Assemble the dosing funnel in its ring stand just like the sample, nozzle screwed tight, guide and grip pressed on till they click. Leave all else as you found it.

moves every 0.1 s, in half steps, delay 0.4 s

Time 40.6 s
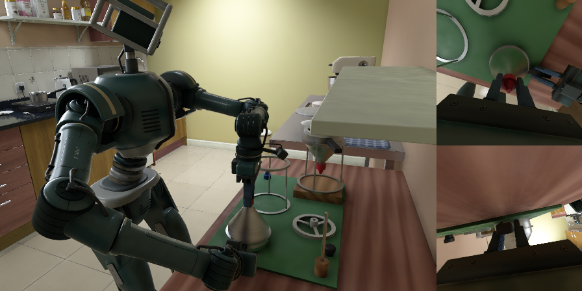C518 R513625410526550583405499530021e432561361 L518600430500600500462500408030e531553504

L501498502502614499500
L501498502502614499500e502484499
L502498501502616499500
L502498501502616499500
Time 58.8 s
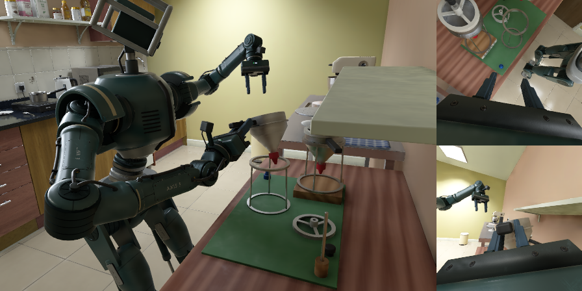C518 R521547456556461573566468432021e436563363 L540542551502588453400501498052e489539611

R512586513515494508500e520534526
R504584507
R501566504502498501500
R501556502
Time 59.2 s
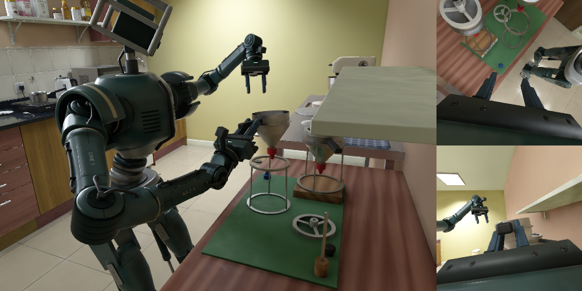C518 R526549460555452568575493435021e444569368 L539542552502588453400500496052e488539611

R500548500
R500528500
hold
hold
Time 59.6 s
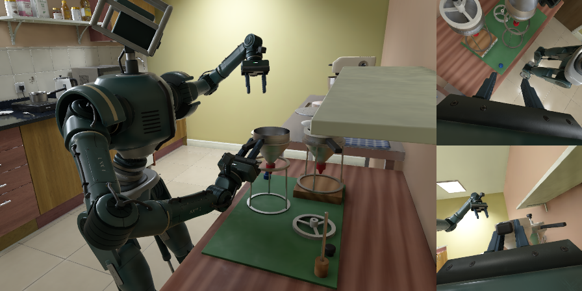C518 R528565462555450567577500437021e447575372 L540543552502588453400500497052e488539611

hold
R500498500
R500500500
R497514503
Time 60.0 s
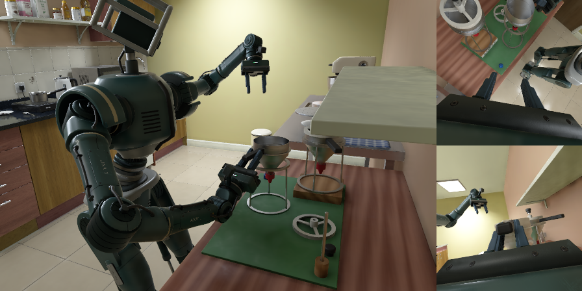C518 R528572462555450567578500437021e447578374 L540542552502588453400500497052e488539611

R496528507
R498536507
R499536502
R499530502
R498522501e505502505
R500518500
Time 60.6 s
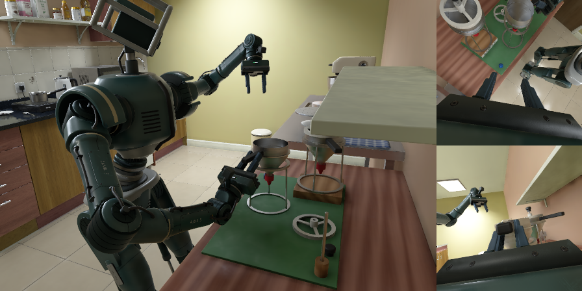C518 R528575463555450567578501437021e447579375 L540542552502588453400500497052e488539611

R500514500
hold
hold
hold
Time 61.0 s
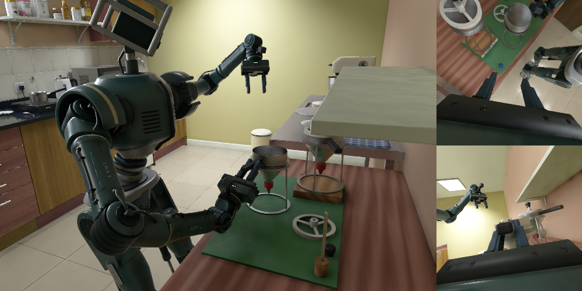C518 R528582463555450567578501437021e448581377 L540542552502588453400500497052e488539611

R500500500500500500530
hold
hold
hold
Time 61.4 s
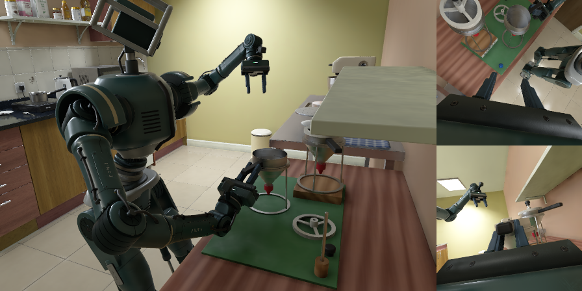C518 R528584463555450567578501437021e448582377 L540542552502588453400500497052e488539611

hold
hold
R490500488497498503500
R474498468494498508500
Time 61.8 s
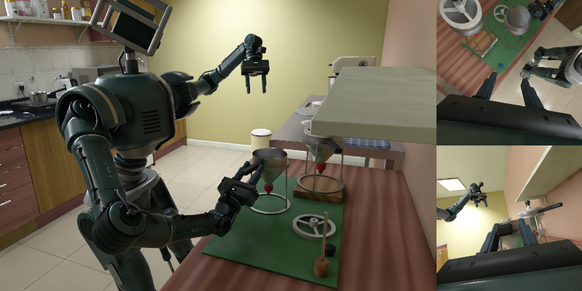C518 R528583463555450567578500437044e448582377 L539542552502588453400500497052e488539611

R459498445490498515500
R449498431486500523500
R460504432481500528500
R483510449480500531500
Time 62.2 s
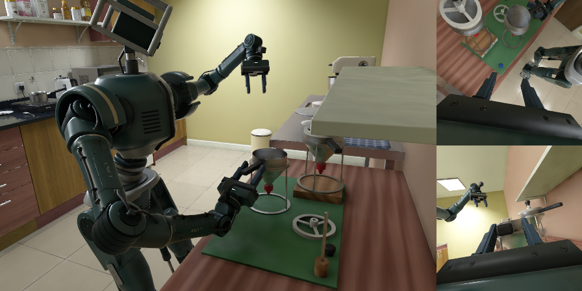C518 R527583463555451568578501437051e448581377 L540543552502588453400500497052e488539611

R507516465480500533500
R518522474481502535500
R523522477481502535500
R525524478480504533500
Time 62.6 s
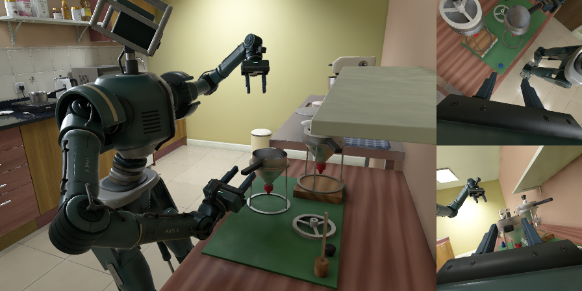C518 R518584450561467572577506437051e434570365 L539542552502588453400500497052e488539611

R527522480480506533500
R527524480481508535500
R530522481480508533500
R530524481480508533500
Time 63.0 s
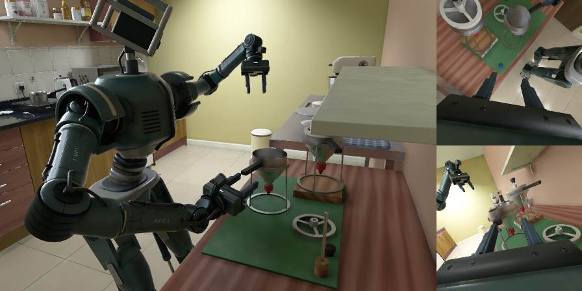C518 R521588444567493574574516435051e430560360 L539542552502588453400500497052e488539611

R531524483480510533500
R533524484478512531500
R534524488478512531500
R537524490480514531500
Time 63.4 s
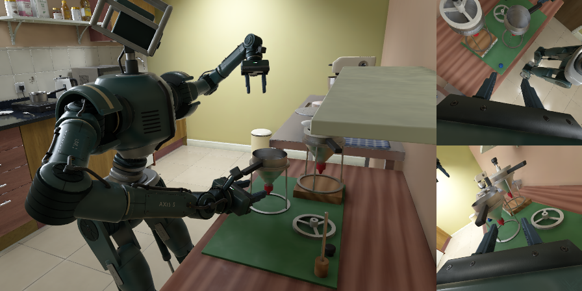C518 R527593439569520570566523428051e434551359 L539542552502588453400500497052e488539611

R540524493479516529500e563458532
R543526496477516529500e564464536
R548524501477516529500e571464546
R554526506477518527500e577466557
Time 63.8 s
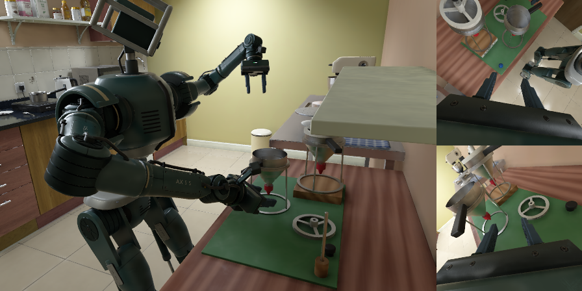C518 R533598436566546559554525420051e444540362 L539542552502588453400500497052e488539611

R557528511476520526500e582476570
R563526515478520525500e580486577
R565526517477520523500e578496586
R566526519475520522500
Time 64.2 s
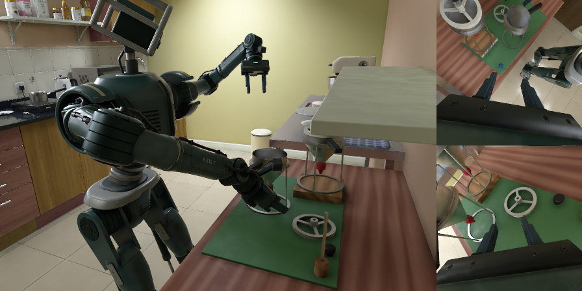C518 R543603435560567543539522411051e458531369 L539542552502588453400500497052e488539611

R559522518476518519500
R546518516482516516500
R529510508488510510500
hold
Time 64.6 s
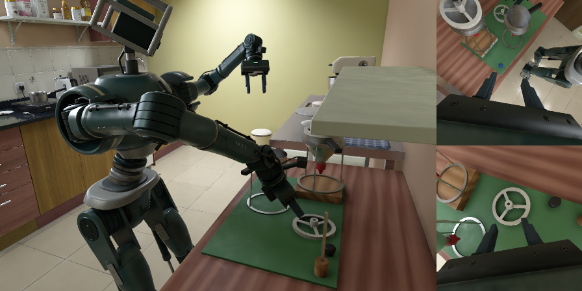C518 R555609438551583522522512403051e474528386 L539542552502588453400500497052e488539611

R504500499
hold
hold
R509518502
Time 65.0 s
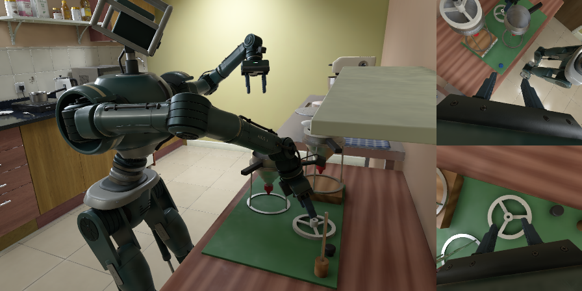C518 R565613441542591505511500401051e485531401 L540543552502588453400500497052e488539611

R516536504
R518544505
R518536505
R516528504
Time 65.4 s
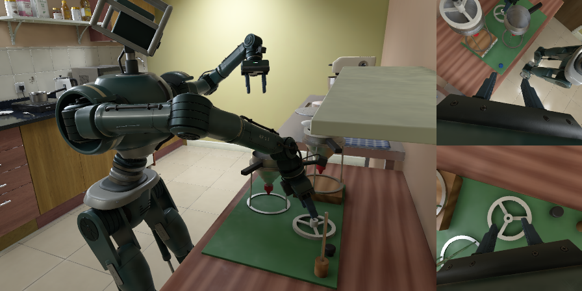C518 R566613441542591504510500401051e485532402 L540542552502588453400500497052e488539611

R511522503
R506514500
Re502496506
hold
